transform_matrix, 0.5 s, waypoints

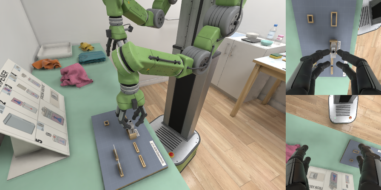R 353 -162 243, 0 0 -100, 0 100 0, 126, tips 18 -74 147, 18 74 147, -18 74 147, -18 -74 147. L 512 118 107, 0 0 -100, -94 35 0, 16, tips 18 16 146, 18 -16 147, -18 -15 147, -18 16 146. Base. Camera 746 422 512, -56 -58 -59, -73 69 1
right matrix: -1.000 0.000 -0.001 0.353 0.000 1.000 0.001 -0.162 0.001 0.001 -1.000 0.243; gripper: 0.126; thumb: 0.018 -0.074 0.147; index: 0.018 0.074 0.147; middle: -0.018 0.074 0.147; ring: -0.018 -0.074 0.147
left matrix: -0.351 -0.936 -0.003 0.512 -0.936 0.351 -0.005 0.118 0.006 0.001 -1.000 0.107; gripper: 0.016; thumb: 0.018 0.016 0.146; index: 0.018 -0.016 0.147; middle: -0.018 -0.015 0.147; ring: -0.018 0.016 0.146
base: 0.000 0.000 0.000

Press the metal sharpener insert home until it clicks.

right matrix: -1.000 0.000 -0.001 0.353 0.000 1.000 0.000 -0.162 0.001 0.000 -1.000 0.243
left matrix: -0.351 -0.937 -0.005 0.512 -0.937 0.351 -0.004 0.118 0.005 0.003 -1.000 0.113; gripper: 0.000; thumb: 0.018 0.007 0.147; index: 0.018 -0.008 0.147; middle: -0.018 -0.007 0.147; ring: -0.018 0.009 0.146
